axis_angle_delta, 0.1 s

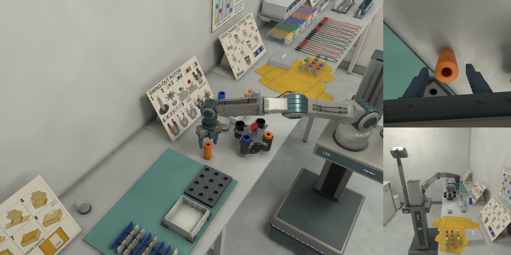R 476 -553 899, 0 -1 -100, -85 53 -1, 63. Base. Camera 1440 39 2083, -59 -42 -69, -57 82 -1

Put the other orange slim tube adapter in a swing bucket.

position: 0.0 0.0 -0.5
base: 0.0 0.0 0.0
